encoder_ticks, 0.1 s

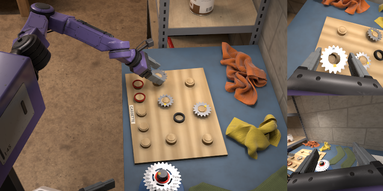R joints 132 88 56 136 -108 -11 -156, 505 -168 356, 73 68 -7, 69 -72 9, 94. L joints 117 121 49 130 18 63 35, 426 511 74, 64 30 -71, 43 -90 0, 75. Torso joints 766. Base. Camera 673 -536 1210, -18 62 -76, 96 28 0
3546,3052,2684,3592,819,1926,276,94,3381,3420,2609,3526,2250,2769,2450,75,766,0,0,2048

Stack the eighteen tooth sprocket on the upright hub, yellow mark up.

3545,3051,2683,3591,820,1927,274,94,3395,3350,2622,3586,2235,2861,2481,65,766,0,0,2048
